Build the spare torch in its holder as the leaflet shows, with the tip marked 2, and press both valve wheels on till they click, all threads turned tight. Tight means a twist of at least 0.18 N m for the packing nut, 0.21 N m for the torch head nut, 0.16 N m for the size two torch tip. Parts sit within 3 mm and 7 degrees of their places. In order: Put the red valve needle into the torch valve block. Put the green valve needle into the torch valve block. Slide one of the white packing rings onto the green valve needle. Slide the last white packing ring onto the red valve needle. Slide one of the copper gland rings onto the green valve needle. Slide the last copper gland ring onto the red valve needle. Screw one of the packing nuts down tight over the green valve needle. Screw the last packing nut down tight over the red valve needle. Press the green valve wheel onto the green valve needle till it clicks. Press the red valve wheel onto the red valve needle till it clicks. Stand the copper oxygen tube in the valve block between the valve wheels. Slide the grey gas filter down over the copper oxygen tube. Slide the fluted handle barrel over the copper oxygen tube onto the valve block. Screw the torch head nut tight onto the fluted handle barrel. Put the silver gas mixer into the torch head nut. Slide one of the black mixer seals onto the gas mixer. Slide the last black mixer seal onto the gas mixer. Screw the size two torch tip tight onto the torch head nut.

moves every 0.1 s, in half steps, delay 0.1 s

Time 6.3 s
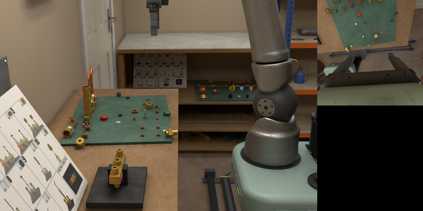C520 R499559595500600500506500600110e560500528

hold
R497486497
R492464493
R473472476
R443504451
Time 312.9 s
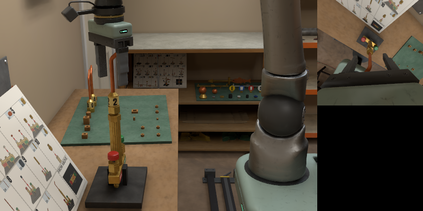C520 R474563473500600500471500596076e564498483

R500500500500618500500
R500500500500590500500e502500493
R500500500498544501500
hold
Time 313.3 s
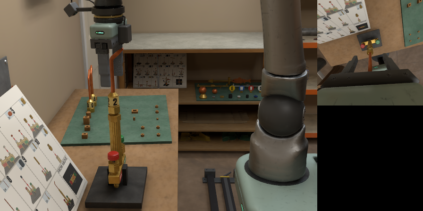C520 R474563472500600500534500594076e564498482

hold
hold
R500500500500500500460
R500500500500500500460
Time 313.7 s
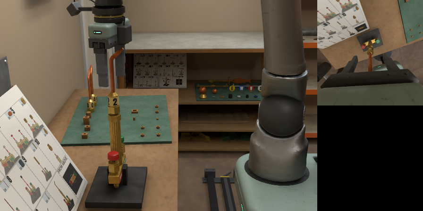C520 R474563473500600500534500594075e564498483

R500500500500500500460
R500500500500498500464
hold
hold
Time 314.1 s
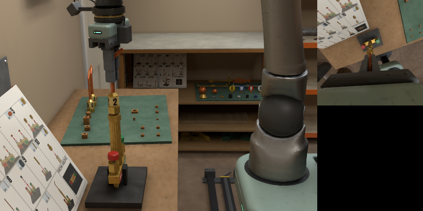C520 R474563473500600500533500594008e564498483

R500500500500474500500
R500500500500426500500
R500500500500394500500
R500500500500384500500
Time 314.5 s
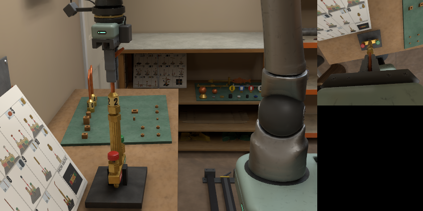C520 R474563473500600500497500600008e564498483

R500500500500382500500
R500500500500382500500
R500500500500382500500
R500500500500382500500
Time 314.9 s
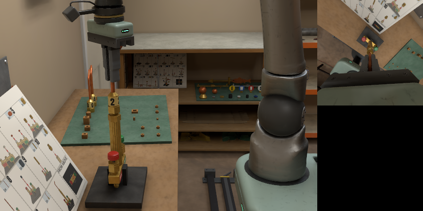C520 R474563473500600500420500560008e564498484

R502500499500384500500
R502500499500382500500
R502500499500382500500
R502500499500382500500
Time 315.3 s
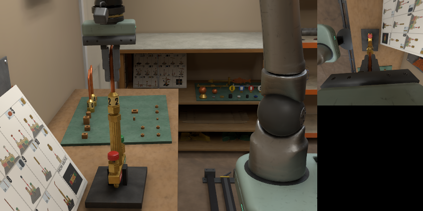C520 R474563473500600500403500475008e564498485

R502500499500382500500
R502500499500382500500
R502500499500410500500
R502500499500458500500
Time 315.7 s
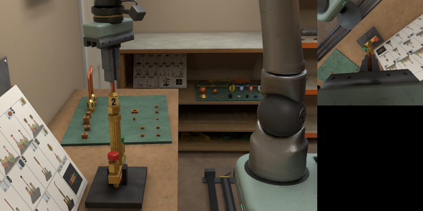C520 R474563473500600500457500410008e564498485

R502500499500488500540
R502500499500498500540
R501500502500502500540
R501500502500502500528
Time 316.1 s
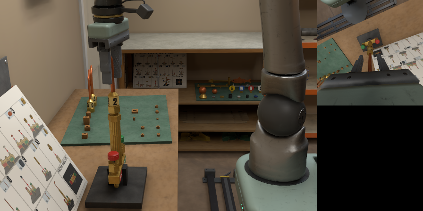C520 R474563473500600500466500406066e564498485

R500500500
hold
R500500500500526500500e502500493
R500500500500574500500
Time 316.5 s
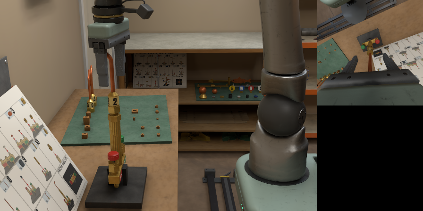C520 R474563473500600500464500407076e564498485

R499500498500606500500
R498500501500618500500
R501500502500618500500
R500500500500618500500
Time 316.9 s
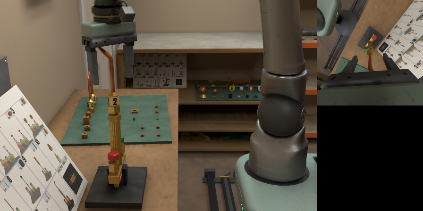C520 R474563473500600500408500461076e564498485

R500500500500618500500
R500500500500616500500
R500500500500616500500e500500490
R500500500500618500500
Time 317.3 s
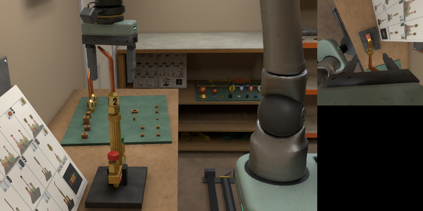C520 R474563473500600500412500547076e564498484

R500500497500618500500
R501500502500618500500
R500500500499616498500
R500500500499616498500
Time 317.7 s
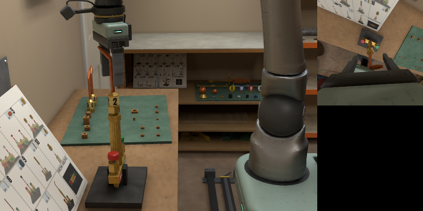C520 R474563473500600500482500598076e564498483

R500500500500590500500
R500500500500544500500
R500500500
hold
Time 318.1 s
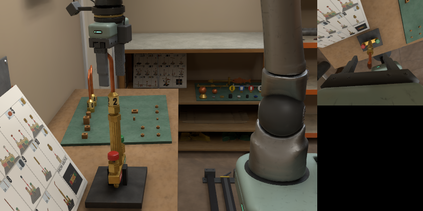C520 R474563473500600500534500594076e564498483

hold
R500500500500500500460
R500500500500500500460
R500500500500500500460
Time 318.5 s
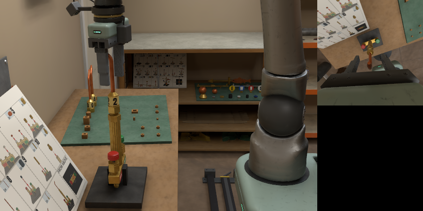C520 R474563473500600500534500594036e564498483

R500500500500500500464
hold
hold
R500500500500472500500
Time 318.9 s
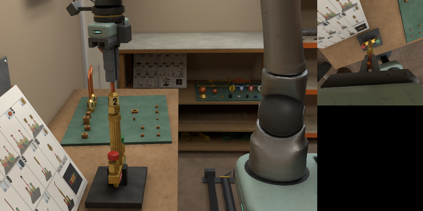C520 R474563473500600500534500594008e564498483

R500500500500426500500
R500500500500394500500
R500500500500384500500
R500500500500382500500
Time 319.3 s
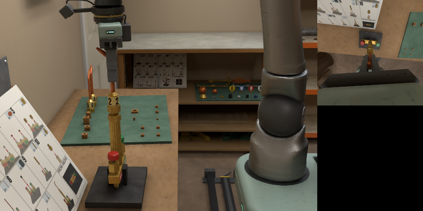C520 R474563473500600500454500589008e564498484

R500500500500382500500e502500499
R502500499500382500500
R502500499500382500500
R502500499500382500500
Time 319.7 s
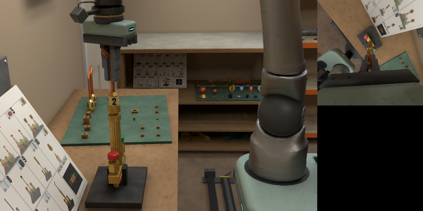C520 R474563473500600500405500531008e564498484

R502500499500382500500
R502500499500382500500
R502500499500382500500
R502500499500382500500
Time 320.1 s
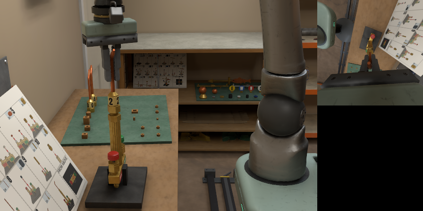C520 R474563473500600500424500435008e564498485

R502500499500384500500
R502500499500410500500
R502500499500456500500
R502500499500488500540
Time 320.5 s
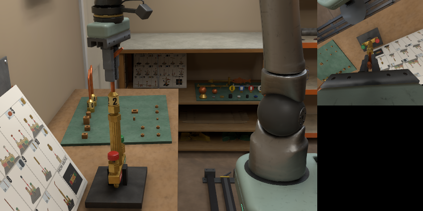C520 R474563473500600500466500406009e564498485

R502500499500500500540
R502500499500502500540
R500500500500500500527
hold
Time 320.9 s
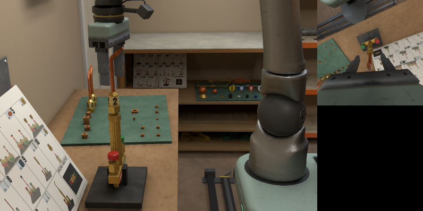C520 R474563472500600500467500406076e564498485

hold
R500500500500528500500
R500500500500576500500
R500500500500606500500e501502492
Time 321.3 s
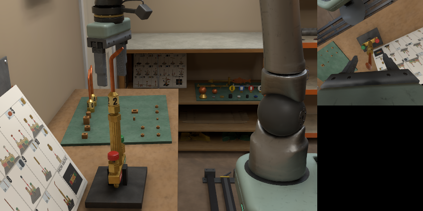C520 R474563473500600500434500425076e564498485

R500500500500614500500
R500500500500616500500
R500500503500618500500
R500500500500618500500
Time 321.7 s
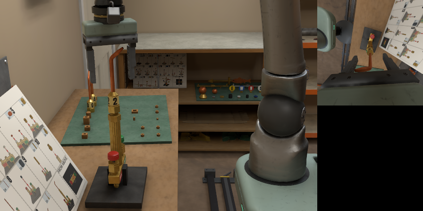C520 R474563473500600500400500492076e564498484

R500500500500618500500
R500500500500618500500
R500500500500618500500
R500500500500618500500e501500492
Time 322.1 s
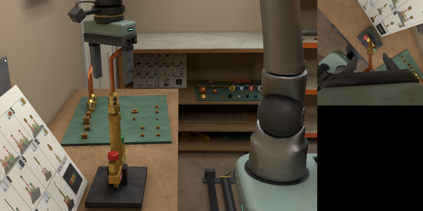C520 R474563473500600500432500574076e564498484

R500500500500618500500
R502500499500616500500
R500500500500616500500
R500500500498590501500
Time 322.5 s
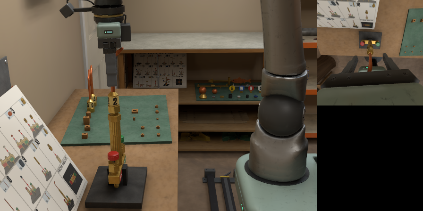C520 R474563472500600500523500597076e564498483

R500500500500544500500
hold
hold
hold
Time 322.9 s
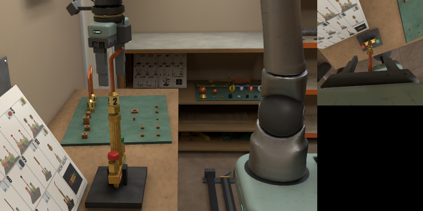C520 R474563473500600500534500594076e564498483

R500500500498498501460
R500500500498500501460
R500500500500500500460
R499500498502500499465
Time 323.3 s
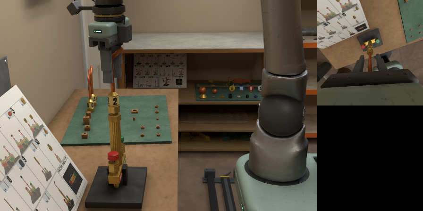C520 R474563473500600500534500594009e564498483

hold
R500500500
R500500500500476500500
R500500500500432500500
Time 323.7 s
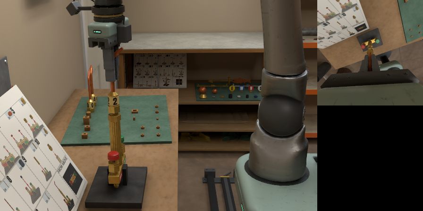C520 R474563473500600500520500598008e564498483

R500500500500402500500
R500500500500394500500
R500500500500394500500
R500500500500394500500
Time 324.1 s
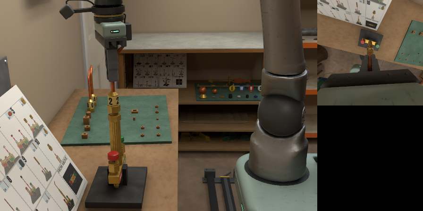C520 R474563473500600500444500583008e564498484

R500500500500392500500
R502500499500394500500
R502500499500394500500
R502500499500392500500
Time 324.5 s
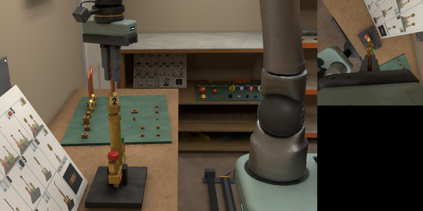C520 R474563473500600500401500515008e564498485

R502500499500392500500e501500494
R502500499500394500500
R502500499500394500500
R502498499500394500500
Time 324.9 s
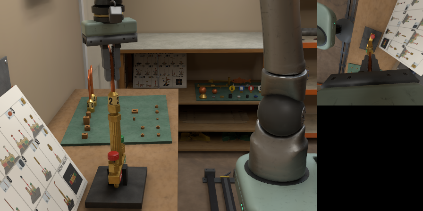C520 R474563473500600500421500439008e564498484

R502498499500392500500
R502498499500392500500
R502496499500418500500
R502494499500462500500
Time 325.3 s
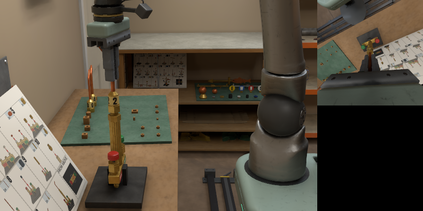C520 R474563473500600500473500404008e564498485

hold
hold
hold
R500496500
R500494500500506500500
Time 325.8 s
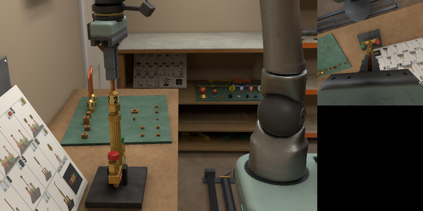C520 R474562473500600500477500403008e564498485

R500494500500538500500
R501498502500572500500
R501500502500586500500
R500498500500588500500
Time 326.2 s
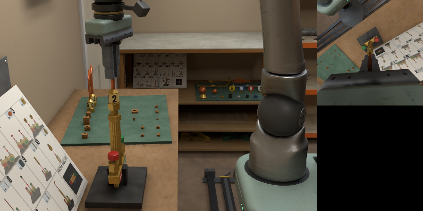C520 R474562473500600500431500428008e564498485

R500498500500588500500
R500500500500590500500
R500500500500590500500
R500500500500582500500
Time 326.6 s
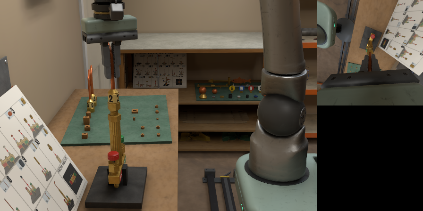C520 R474562473500600500401500487008e564498485

R500498500500550500500
R500500500500518500500
R500504500
R500506500
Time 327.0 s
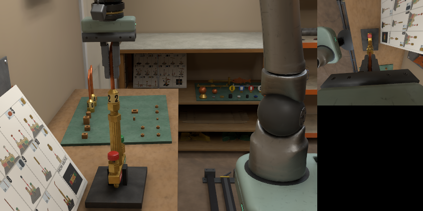C520 R474562473500600500400500503008e564498485

R500506500
R502506499
R500504500
hold
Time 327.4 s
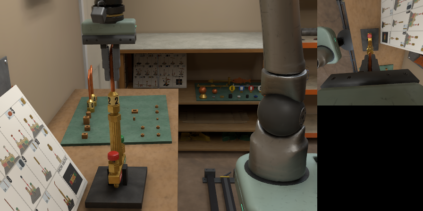C520 R474563473500600500400500503008e564498485

R502502499
Re502500493
hold
hold
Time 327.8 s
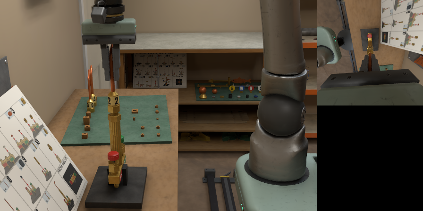C520 R474563473500600500400500503008e564498484

hold
R502504499
R502504499500508500500
R502504499500546500500
R502504499500586500500
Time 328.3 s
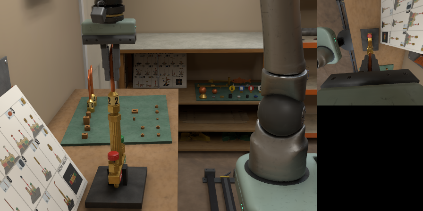C520 R474563473500600500401500517008e564498484

R502504499500604500500
R502504499500608500500
R502504499500610500500
R500504497500610500500
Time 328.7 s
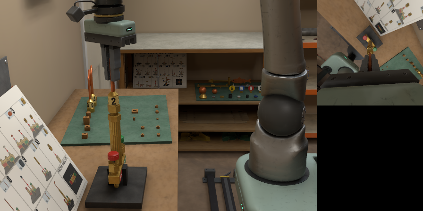C520 R474563473500600500436500577008e564498484

R499504498500610500500
R500504500500610500500e502502493
R500504500500610500500
R500504500500610500500
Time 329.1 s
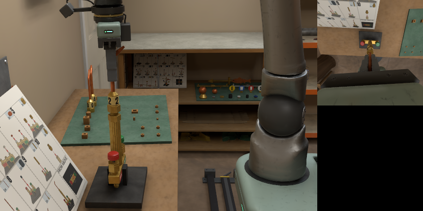C520 R474563473500600500523500597008e564498483

R500504500500610500500
R500504500500608500500e502500493
R500504500500610500500
R500504500500610500500
